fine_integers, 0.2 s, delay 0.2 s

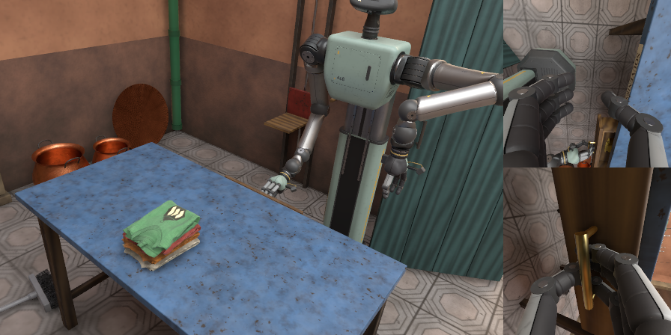R 433 -179 707, 92 0 -40, 40 0 92, 0, tips 0 -4 143, 23 -5 141, 0 6 146, -23 -9 141. L 379 329 963, -1 1 -100, 100 -2 -1, 36, tips 0 28 145, 23 -26 146, 0 -26 147, -23 -26 146. Base. Camera 1685 686 1716, -70 -53 -48, -63 77 6
43303,-17947,70658,15042,15034,9856,0,0,-406,14290,2303,-516,14101,0,648,14635,-2303,-919,14058,37922,32908,96278,-22322,-21929,48,3634,0,2804,14516,2303,-2586,14648,0,-2600,14667,-2303,-2569,14643,0,0,0

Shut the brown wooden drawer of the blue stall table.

47052,-18120,71057,14878,14797,10026,0,0,1653,12993,2303,-529,14103,0,-984,14009,-2303,-923,13950,37949,32883,96272,-22319,-21924,32,3610,0,2832,14545,2303,-2612,14681,0,-2609,14661,-2303,-2583,14640,-7,-1,0
